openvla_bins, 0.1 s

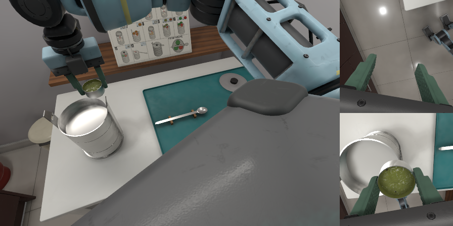R -219 -75 426, 0 59 81, 90 -36 25, 53. L -430 211 155, 0 59 81, 99 12 -9, 62. Base. Head -39 54. Camera 567, 0 -59 -81

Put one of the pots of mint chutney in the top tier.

113 128 128 129 132 134 115 128 128 128 128 128 128 145 128 128 128 128 128
